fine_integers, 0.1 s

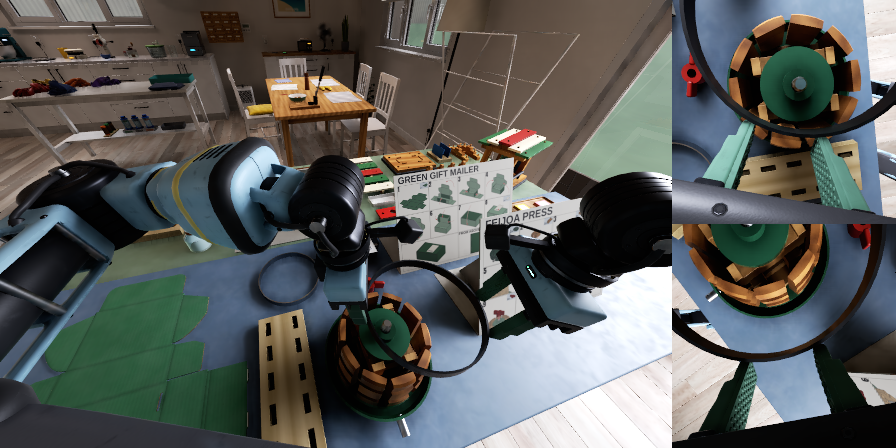R 379 -212 245, 0 22 -98, 100 1 0, 51. L 376 -7 245, 0 -23 -97, -100 -1 0, 50. Base. Camera 184 10 587, 73 9 -67, 12 -99 0
37927,-21219,24532,-20988,-21111,-2390,5109,37646,-672,24473,21096,-20934,2457,5042,0,0,0

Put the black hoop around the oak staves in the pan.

37858,-20352,24611,-20778,-20986,-2812,5081,37499,-1590,24650,20841,-20733,2806,5016,-303,1407,-3
